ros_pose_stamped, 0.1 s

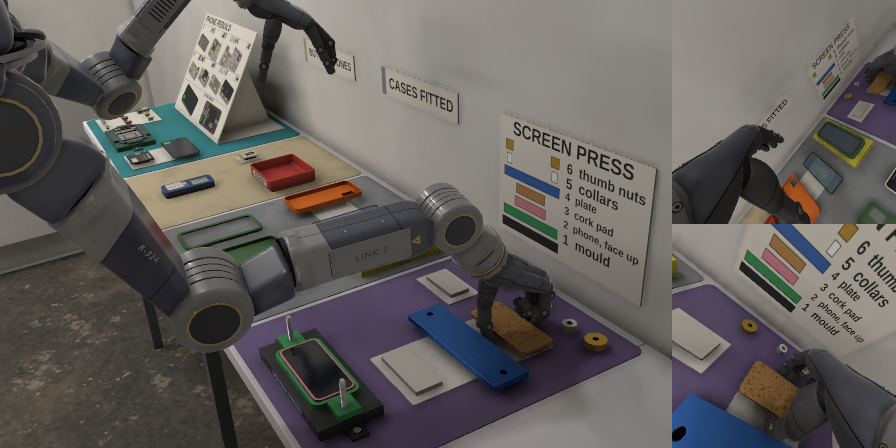R 654 -205 18, 0 0 -100, 100 1 0, 62, tips 15 8 125, 24 85 125, 7 85 125, -10 40 66, -22 39 60. L 555 252 312, 0 -1 -100, -95 31 0, 96, tips 15 12 123, 21 -106 124, 4 -106 125, -13 -107 122, -28 -104 102. Base. Camera 107 -877 610, 36 82 -44, 89 -44 -9
right_pose: {position: {x: 0.6541, y: -0.2046, z: 0.0180}, orientation: {x: -0.703, y: -0.711, z: 0.000, w: 0.002}}
right_gripper: {position: 0.0620}
right_thumb: {thumb_x: 0.0154, thumb_y: 0.0082, thumb_z: 0.1245}
right_index: {index_x: 0.0240, index_y: 0.0853, index_z: 0.1255}
right_middle: {middle_x: 0.0065, middle_y: 0.0852, middle_z: 0.1252}
right_ring: {ring_x: -0.0098, ring_y: 0.0403, ring_z: 0.0664}
right_little: {little_x: -0.0216, little_y: 0.0389, little_z: 0.0595}
left_pose: {position: {x: 0.5553, y: 0.2516, z: 0.3122}, orientation: {x: 0.586, y: -0.810, z: 0.003, w: 0.002}}
left_gripper: {position: 0.0960}
left_thumb: {thumb_x: 0.0150, thumb_y: 0.0120, thumb_z: 0.1231}
left_index: {index_x: 0.0211, index_y: -0.1056, index_z: 0.1242}
left_middle: {middle_x: 0.0040, middle_y: -0.1062, middle_z: 0.1253}
left_ring: {ring_x: -0.0126, ring_y: -0.1069, ring_z: 0.1215}
left_little: {little_x: -0.0281, little_y: -0.1044, little_z: 0.1022}
base: {forward: 0.0000, left: 0.0000, turn_left: 0.000}

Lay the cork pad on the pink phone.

right_pose: {position: {x: 0.6543, y: -0.2046, z: 0.0185}, orientation: {x: -0.703, y: -0.711, z: 0.000, w: 0.001}}
right_gripper: {position: 0.0430}
right_thumb: {thumb_x: 0.0154, thumb_y: 0.0202, thumb_z: 0.1245}
right_index: {index_x: 0.0240, index_y: 0.0733, index_z: 0.1255}
right_middle: {middle_x: 0.0065, middle_y: 0.0732, middle_z: 0.1252}
right_ring: {ring_x: -0.0098, ring_y: 0.0403, ring_z: 0.0665}
right_little: {little_x: -0.0214, little_y: 0.0389, little_z: 0.0595}
left_pose: {position: {x: 0.5552, y: 0.2515, z: 0.3122}, orientation: {x: 0.586, y: -0.810, z: 0.003, w: 0.001}}
